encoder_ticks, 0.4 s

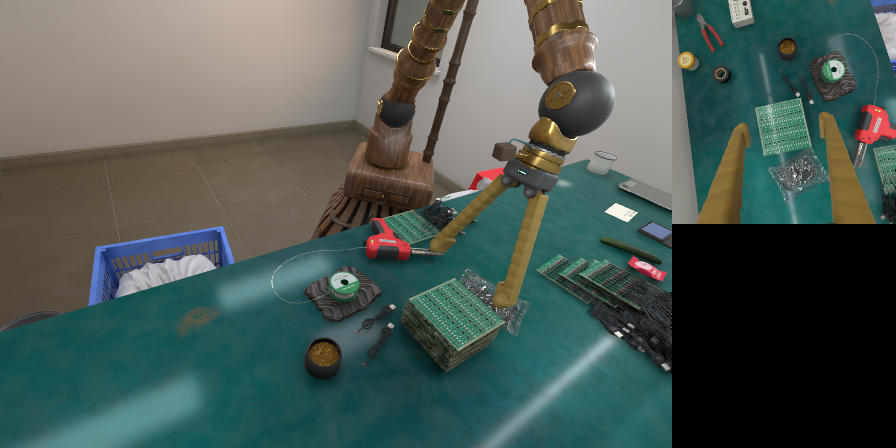R joints -19 30 99 -23 45 84, 896 214 174, 24 -20 -95, -76 -65 -5, 140. Camera 1416 29 594, -80 -12 -59, -22 97 11
1830,2384,3173,1791,2555,3007,140

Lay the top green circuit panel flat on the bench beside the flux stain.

1817,2400,3160,1765,2571,2989,140
